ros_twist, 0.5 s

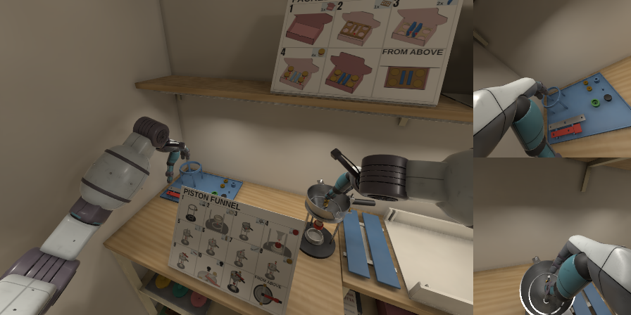R 641 -265 270, 32 30 -90, 70 -72 1, 10, tips 21 37 153, 23 80 154, 8 54 93. L 780 332 227, 0 6 -100, -100 3 1, 119, tips 22 30 142, 30 -146 143, 5 -146 144. Base. Camera 139 10 696, 85 9 -52, 10 -99 0

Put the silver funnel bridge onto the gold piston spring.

right_twist: {linear: {x: -0.007, y: -0.010, z: 0.031}, angular: {x: 0.03, y: -0.02, z: 0.06}}
right_gripper: {position: 0.010}
right_thumb: {thumb_x: 0.000, thumb_y: 0.000, thumb_z: 0.000}
right_index: {index_x: 0.000, index_y: 0.000, index_z: 0.000}
right_middle: {middle_x: 0.000, middle_y: 0.000, middle_z: 0.000}
left_twist: {linear: {x: 0.000, y: 0.000, z: 0.000}, angular: {x: 0.00, y: 0.00, z: 0.00}}
left_gripper: {position: 0.119}
left_thumb: {thumb_x: 0.000, thumb_y: 0.000, thumb_z: 0.000}
left_index: {index_x: 0.000, index_y: 0.000, index_z: 0.000}
left_middle: {middle_x: 0.000, middle_y: 0.000, middle_z: 0.000}
cmd_vel: {linear: {x: 0.000, y: 0.000}, angular: {z: 0.000}}
